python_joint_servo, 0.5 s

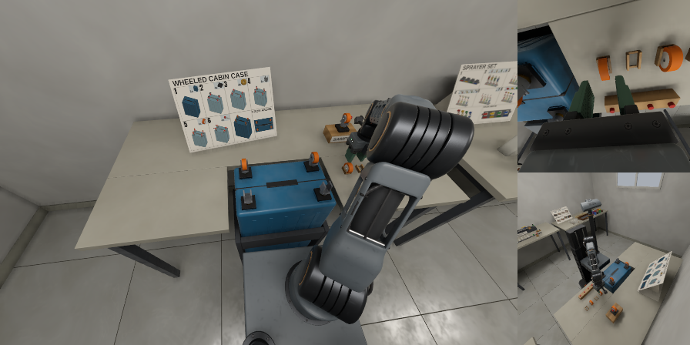R joints 32 26 95 1 60 -35, 462 -253 90, 0 1 -100, 4 -100 -1, 37. Torso joints 389. Base. Head -5 52. Camera 15 159 610, 61 -6 -79, -9 -100 0
arm.servo_j([0.566, 0.449, 1.659, 0.013, 1.040, -0.611])
arm.gripper.move(0.037)
torso.move(0.389)
base.move(0.000, 0.000, 0.000)
head.move(-0.092, 0.908)

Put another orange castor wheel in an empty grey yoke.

arm.servo_j([0.567, 0.459, 1.676, 0.009, 1.002, -0.610])
head.move(-0.094, 0.908)
